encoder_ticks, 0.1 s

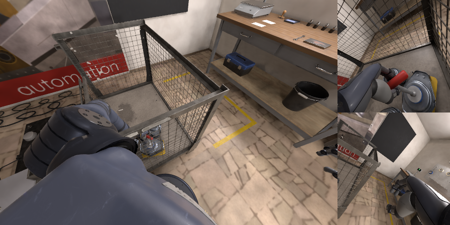R joints -3 56 19 126 91 -59 -22, 457 -273 1004, 33 33 -88, 62 62 47, 30, tips 15 24 125, 24 69 125, 6 69 125, -10 40 66, -21 39 60. L joints 26 53 -110 65 -55 -32 159, 310 434 460, 0 0 -100, -100 -10 0, 10, tips 19 -35 123, 22 -60 124, 6 -60 123, -10 -43 56, -22 -42 51. Torso joints 656. Base. Head 38 54. Camera 107 44 1358, 46 36 -81, 62 -79 0
2018,2687,2260,3478,3085,1376,1797,30,15,24,125,24,69,125,6,69,125,-10,40,66,-21,39,60,2344,2647,801,2784,1427,1688,3860,10,19,-35,123,22,-60,124,6,-60,123,-10,-43,56,-22,-42,51,656,0,0,2048,2481,2662

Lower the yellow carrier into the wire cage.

2019,2688,2262,3478,3087,1375,1798,30,15,24,125,24,69,125,6,69,125,-10,40,67,-21,39,60,2343,2645,800,2782,1428,1692,3859,16,18,-34,122,22,-66,124,6,-65,123,-10,-43,56,-21,-41,52,656,0,0,2048,2481,2662
